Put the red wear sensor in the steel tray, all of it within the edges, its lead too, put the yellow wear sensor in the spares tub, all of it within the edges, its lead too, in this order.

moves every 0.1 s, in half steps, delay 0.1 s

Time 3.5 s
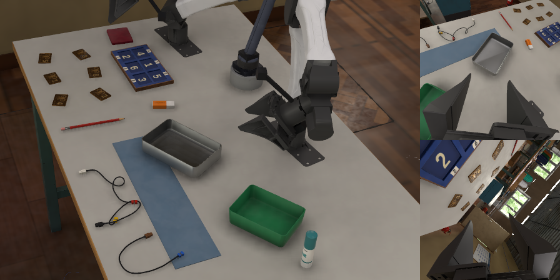C538 R439757720431536438530436429075 L535751592431571512529513595075

hold
L494502500496504500500
L482504497492510498493
L462510492482522495500
L441516485470536492495
L423522482462548490500
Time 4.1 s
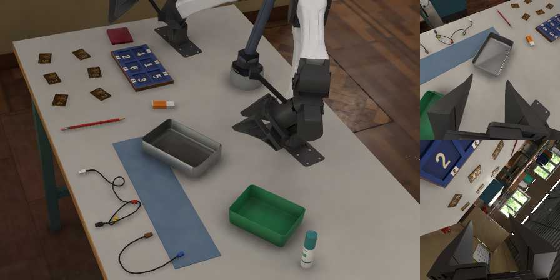C538 R439757720431536438530436429075 L530752591433573513538519590063

L413522482457554488494
L407524481455556488500
L405522481455558488495
L407522481455558488500
L409520483455558488494
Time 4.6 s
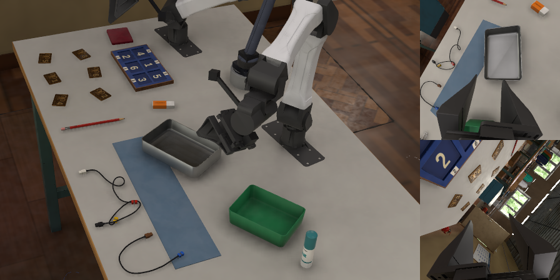C538 R439757720431536438530436429075 L509757586445583511573541555052

L409522483455558488500
L407522481455558486495
L405522481455560486500
L407522481455560488494
L409524483455560488500
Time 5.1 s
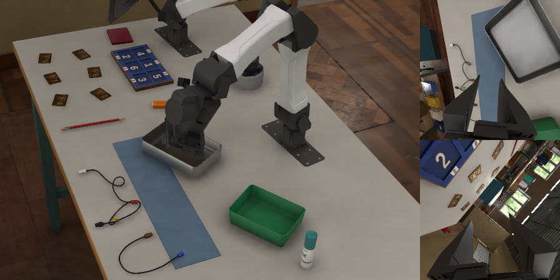C538 R439757720431536438530436429075 L486762581457590501590543500035

L407526481455558486495
L407530481455558486500
L409536481455558486495
L415540484457556486500
L421542484459554486500
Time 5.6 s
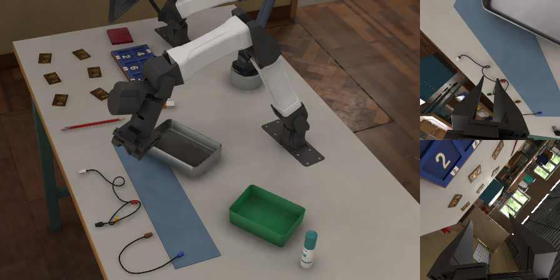C538 R439757720431536438530436429075 L464768576463592485581525447025

L437538487465544488500
L456532490474532493500
L476520495486520495500
L488510497494510498500
hold
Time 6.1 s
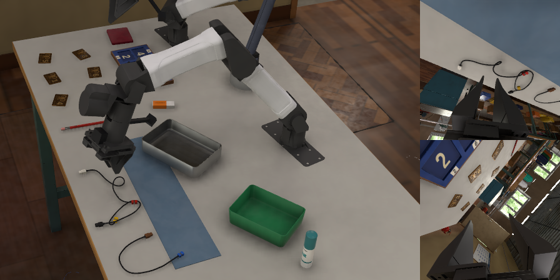C538 R439757720431536438530436429075 L453775573463590476563505423025

hold
L500502500
L502510500498494502500
L502518498496486506500
L504526496494480510500
L502530496493476512500
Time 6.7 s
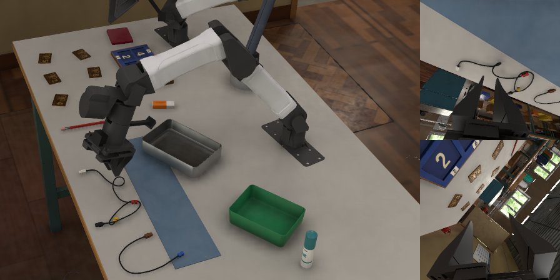C538 R439757720431536438530436429075 L453777573463589474566505425025

L500530498494482510500
L500526500
L500518500
L500512500
hold
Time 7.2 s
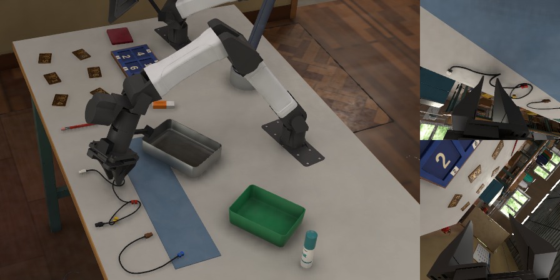C538 R439757720431536438530436429075 L453784573462586466573506432025

hold
hold
L500500500500500500475
hold
hold
hold
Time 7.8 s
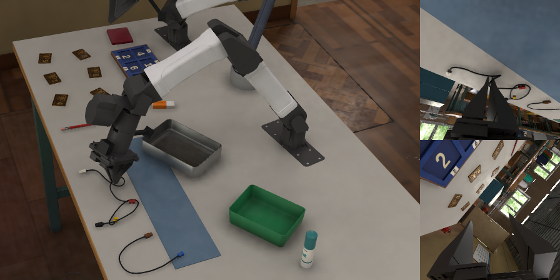C538 R439757720431536438530436429075 L453784573461586466573506432001

hold
hold
L500492498
L502482496
L506464494
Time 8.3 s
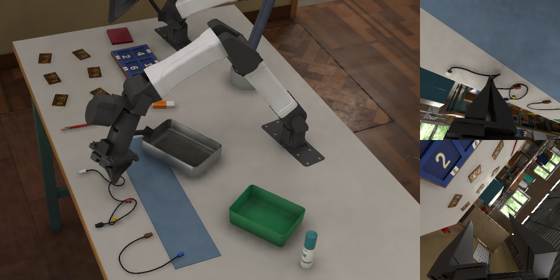C538 R439757720431536438530436429075 L453784572461586466573506432001

L510446493
L512430491
L512422493
L514418497
L518412503
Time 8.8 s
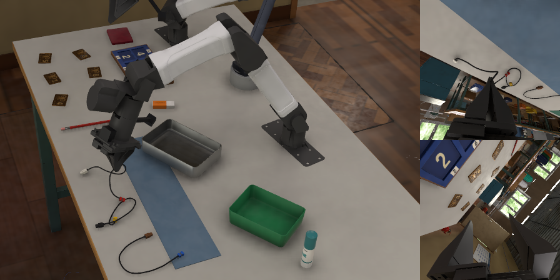C538 R439757720431536438530436429075 L455771571461586466573506432001

L522406509
L523404513
L523402515
L523402517
L521410517
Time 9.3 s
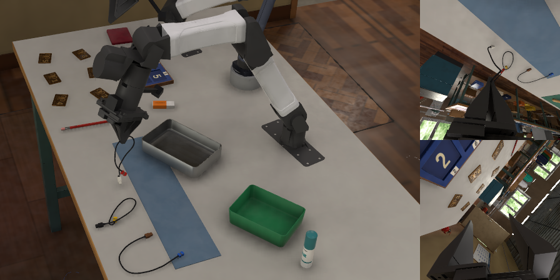C538 R439757720431536438530436429075 L460750573461586466573506432001

L517424515
L513446511
L510466506
hold
L504494502
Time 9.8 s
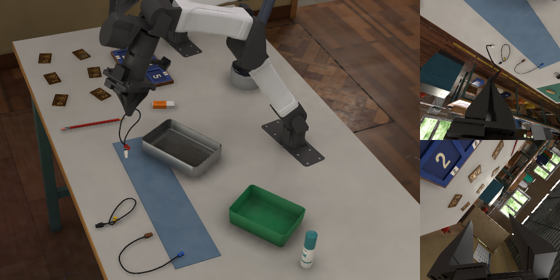C538 R439757720431536438530436429075 L463734576461586466573507432001

hold
hold
hold
hold
hold
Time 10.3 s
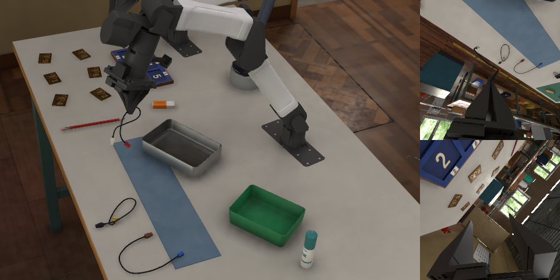C538 R439757720431536438530436429075 L464733576461586466573506432001

hold
hold
hold
hold
hold
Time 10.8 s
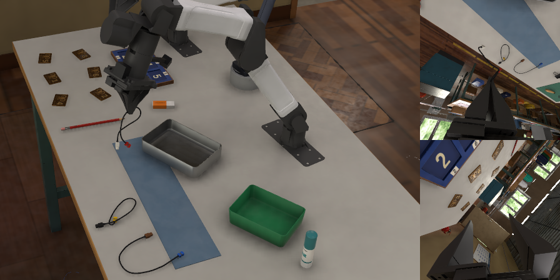C538 R439757720431536438530436429075 L464733576461586466573506432001

hold
hold
hold
hold
hold
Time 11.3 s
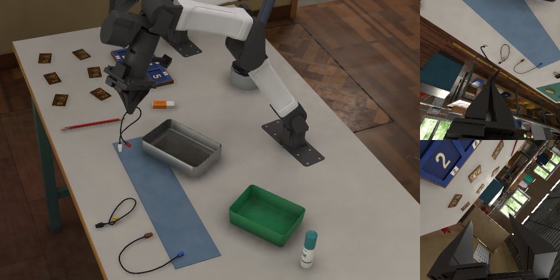C538 R439757720431536438530436429075 L464733576461586466573506432001

hold
hold
hold
hold
hold
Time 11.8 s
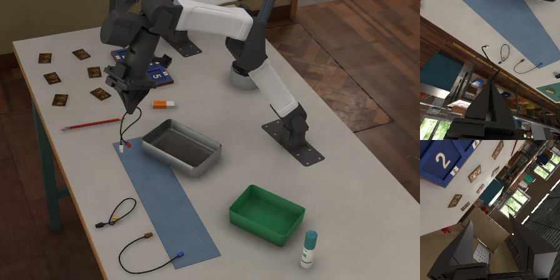C538 R439757720431536438530436429075 L464733576461586466573506432001

L504500506502498498500
L509502512504498498500
L521504527506498496500
L532508542510500495500
L543510560516500493500
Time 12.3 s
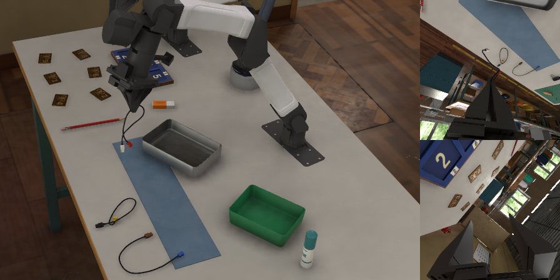C538 R439757720431536438530436429075 L466734579463587469574507433001

L552510573518498491500
L562512587523498489500
L567514592523498489500
L567516592525498489500
L562518583523498489500
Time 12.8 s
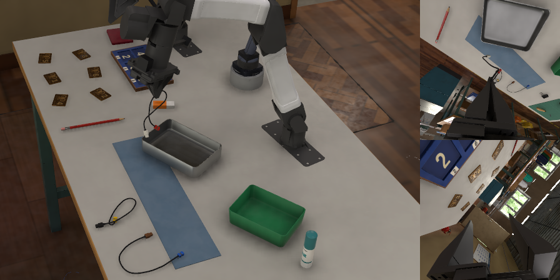C538 R439757720431536438530436429075 L479737598471594483575512435001

L549528565516498491500
L536542548
L521554529504500496500
L511560517
L504562506500500498500
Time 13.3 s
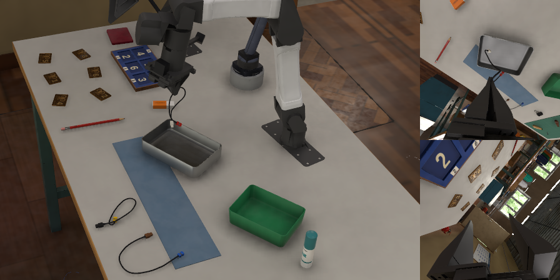C538 R439757720431536438530436429075 L488745610477597493577514437000

L502564500500500498500
L502564498
L504566498500500498500
L512564491
L521560483500500498500
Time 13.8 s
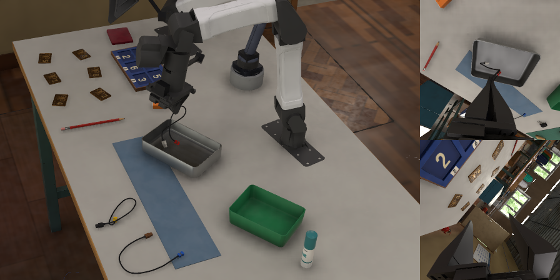C538 R439757720431536438530436429075 L489761610478597493577513437000

L533556474
L540552468
L542550470
L535550474
L529550479
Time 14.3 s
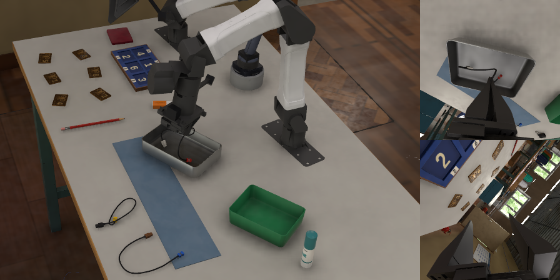C538 R439757720431536438530436429075 L497773604479598493577512437000

L521548483
L515540489
L508528494
hold
hold
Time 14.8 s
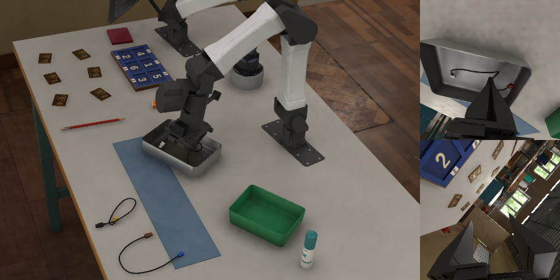C538 R439757720431536438530436429075 L501782601479597493577512437000

L500502500
hold
hold
hold
hold
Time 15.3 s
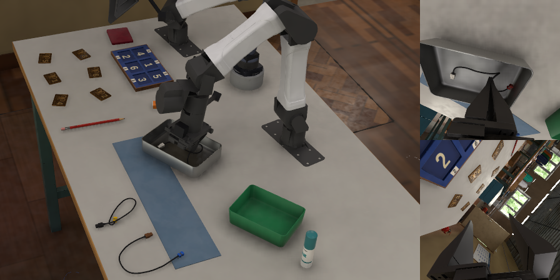C538 R439757720431536438530436429075 L501782601479597493577512438000

hold
hold
hold
hold
hold
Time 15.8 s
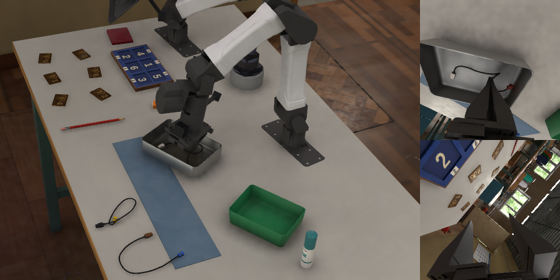C538 R439757720431536438530436429075 L501782601479597493577512438000

L500502500500500500531
hold
L500500500
hold
hold
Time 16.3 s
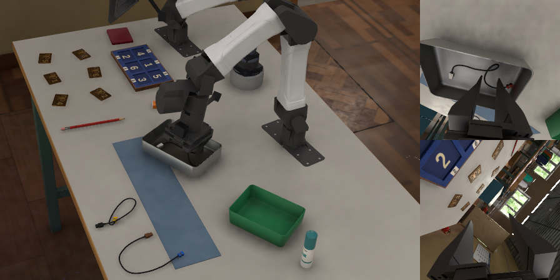C538 R439757720431536438530436429075 L501782601479597493577512438031

hold
hold
hold
L500490500
L498478502
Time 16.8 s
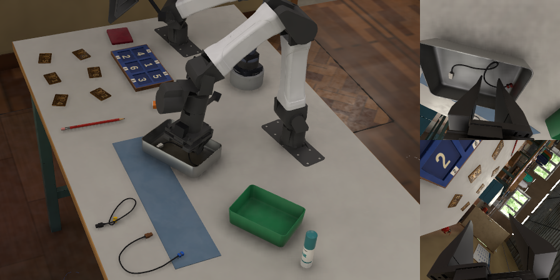C538 R439757720431536438530436429075 L501782601479597493577512438031

L496454502
L492432500
L483416487
L473416473
L457442446494500502500
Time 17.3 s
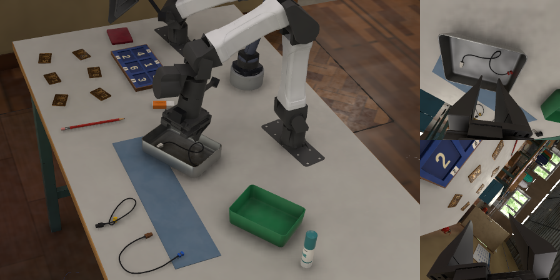C538 R439757720431536438530436429075 L499769600479597493577512438031

L444478419488500501497
L435504403484498503500
L433516398484498503500
L433524394484498503500
L435530395484498503496
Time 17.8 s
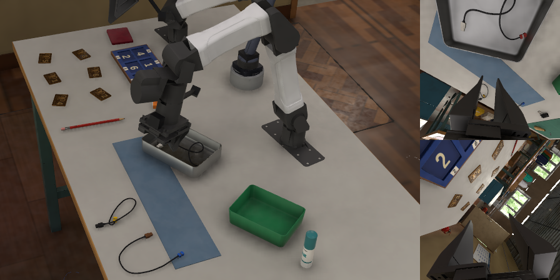C538 R439757720431536438530436429075 L485766580476596482577508437028

L439534399484498503500
L443538409484498503500
L450540421486498501500
L457542434488500501500
L470534452492500502500
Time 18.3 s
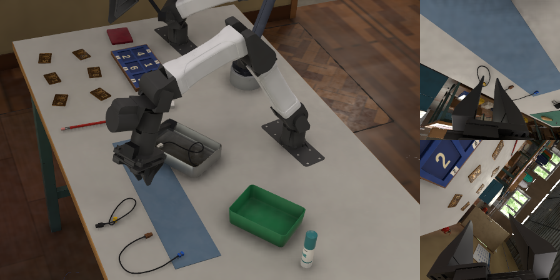C538 R439757720431536438530436429075 L472774559474592470578502438024

L482524469494500502500
L491512484
hold
hold
hold
L498506496496502500500
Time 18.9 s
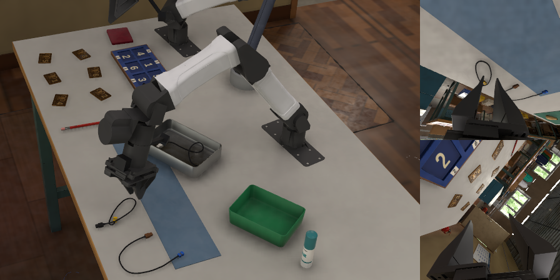C538 R439757720431536438530436429075 L469778553473591467578501438024

L496514494494504504500
L493524488492506506500
L491528488490506507500
L491526490492506508500
L496526494
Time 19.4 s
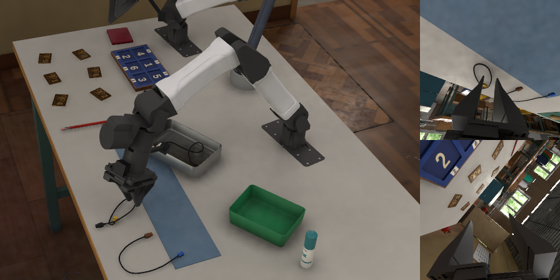C538 R439757720431536438530436429075 L467783551469588463576500435024

L498522498
L500516500
L500512500
L502510498500500500476
hold
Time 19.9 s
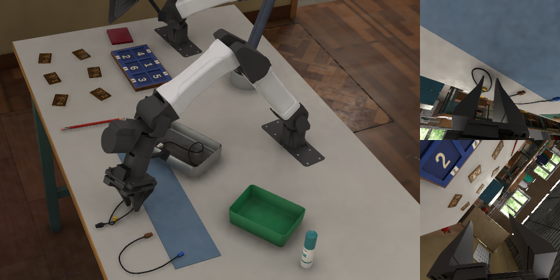C538 R439757720431536438530436429075 L467786551467587463575500434024

L498510502500500500500
hold
L498510502
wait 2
L498500504
L500486504
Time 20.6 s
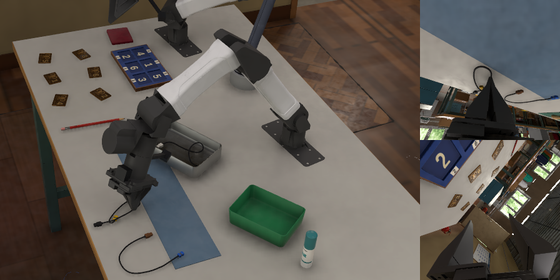C538 R439757720431536438530436429075 L467786550468586461575499434000

L502462504
L504438502
L506420500
L510410501
L518402501
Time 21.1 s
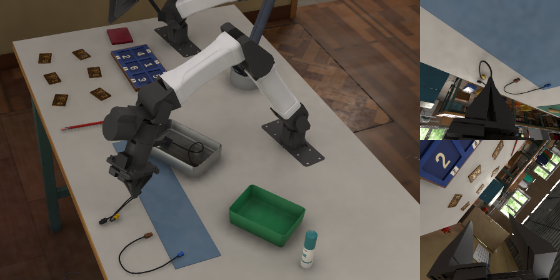C538 R439757720431536438530436429075 L468774551467587462575500434000

L524394499
L528390497
L528390497
L526398497
L522412499
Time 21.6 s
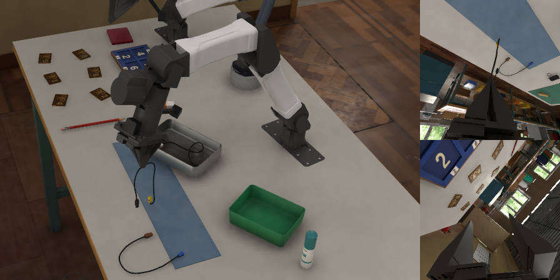C538 R439757720431536438530436429075 L474750550467587462575500434000

L516436499
L512460501
L508480500
hold
hold
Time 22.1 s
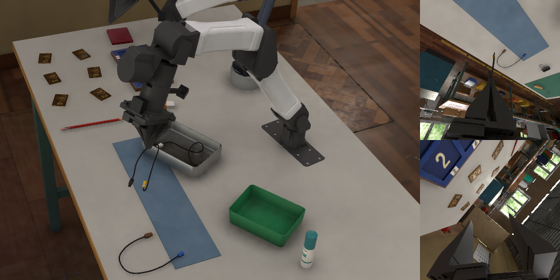C538 R439757720431536438530436429075 L477738550467587462576500434000

hold
hold
hold
hold
hold
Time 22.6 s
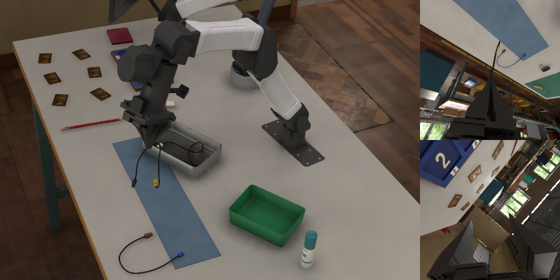C538 R439757720431536438530436429075 L477738550467586462576500434000

hold
hold
hold
hold
hold
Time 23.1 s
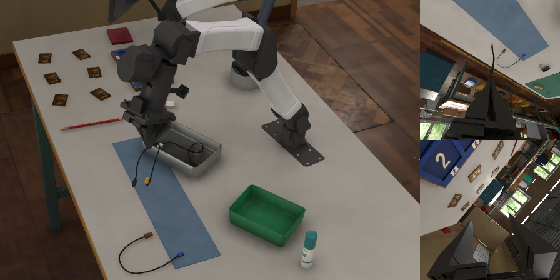C538 R439757720431536438530436429075 L477738550467586462576500434000

hold
hold
hold
hold
hold
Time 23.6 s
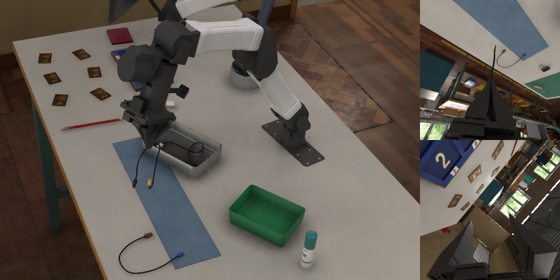C538 R439757720431536438530436429075 L477738550467586462576500434000

hold
hold
hold
L508500500502500498500
L518500501502498498500
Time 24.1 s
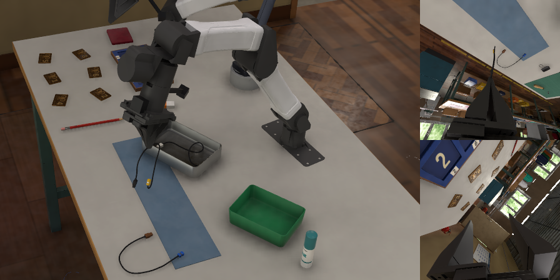C538 R439757720431536438530436429075 L477738550467586462576500435000

L536502502502496496500
L556502505502494496500
L578502506502490496500
L596502507504488496500
L608502509504486494500
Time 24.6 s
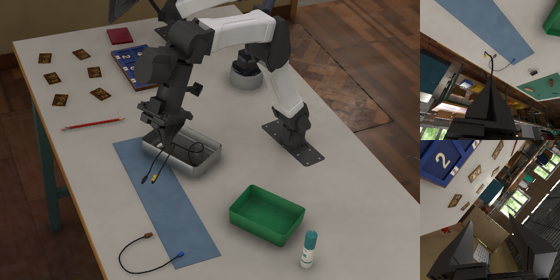C538 R439757720431536438530436429075 L489738551472588462579499439000

L614504510504484494500
L618504508504484494500
L618504506504484494500
L616502508504484494500
L616502510504486494500
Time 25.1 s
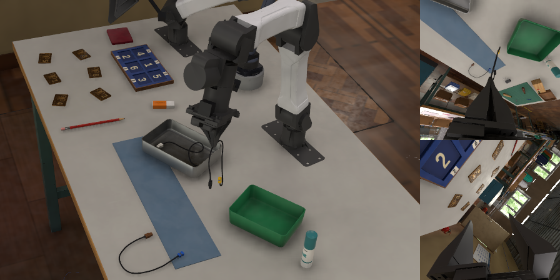C538 R439757720431536438530436429075 L516739553482591463586497449000

L602510511504488496500
L586520508502490496500
L562534507
L542548504
L522558501500498500500
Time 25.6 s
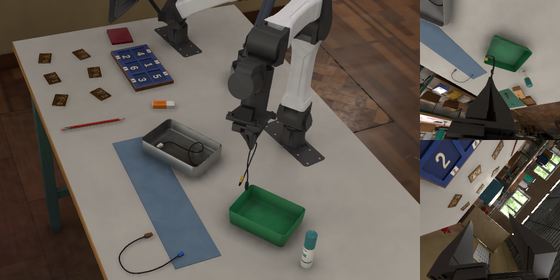C538 R439757720431536438530436429075 L536743555488593464590495456000

L510564499
L504566494
L506564490
L515560477
L526554463
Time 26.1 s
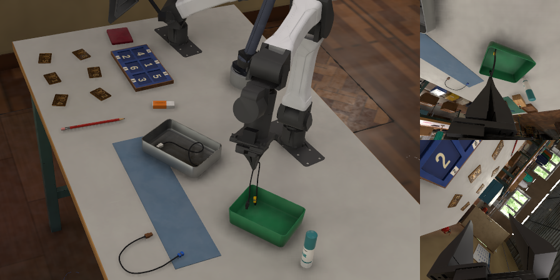C538 R439757720431536438530436429075 L539758554488593464590495457000

L532548452
L539542448
L539542448
L537542450
L530546455
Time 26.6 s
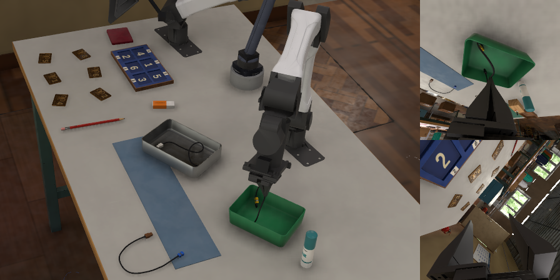C538 R439757720431536438530436429075 L547769543488592464590495457000

L524550463
L517552473
L513550479
L507542486
L505530490
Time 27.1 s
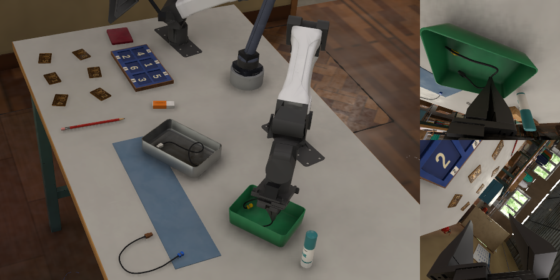C538 R439757720431536438530436429075 L552780536488593464590495457000

hold
L500506498
hold
hold
hold
